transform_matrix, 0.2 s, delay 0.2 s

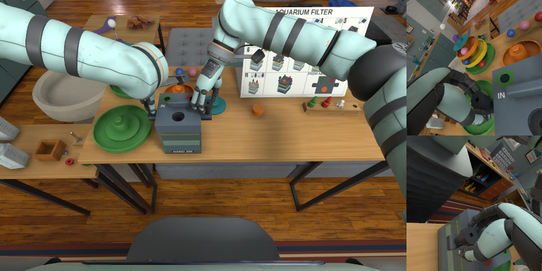R 435 -10 172, 0 1 -100, -73 68 0, 36, tips 13 15 104, 20 63 105, 5 64 105. L 431 149 171, 0 0 -100, -83 -56 0, 35, tips 13 -16 105, 20 -63 105, 5 -64 105. Base. Head 0 54. Camera 83 1 546, 55 0 -83, 0 -100 0
right matrix: -0.678 -0.735 0.004 0.435 -0.735 0.678 0.009 -0.010 -0.009 0.003 -1.000 0.172; gripper: 0.036; thumb: 0.013 0.015 0.104; index: 0.020 0.063 0.105; middle: 0.005 0.064 0.105
left matrix: 0.561 -0.828 0.002 0.431 -0.828 -0.561 0.000 0.149 0.002 -0.002 -1.000 0.171; gripper: 0.035; thumb: 0.013 -0.016 0.105; index: 0.020 -0.063 0.105; middle: 0.005 -0.064 0.105
base: 0.000 0.000 0.000
head: 0.002 0.950

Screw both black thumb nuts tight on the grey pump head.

right matrix: -0.680 -0.733 0.000 0.435 -0.733 0.680 0.003 -0.010 -0.002 0.002 -1.000 0.172; gripper: 0.032; thumb: 0.013 0.018 0.104; index: 0.020 0.060 0.105; middle: 0.005 0.062 0.105
left matrix: 0.562 -0.827 0.001 0.432 -0.827 -0.562 0.007 0.149 -0.005 -0.005 -1.000 0.171; gripper: 0.031; thumb: 0.013 -0.019 0.105; index: 0.020 -0.060 0.105; middle: 0.005 -0.061 0.105
head: -0.001 0.949
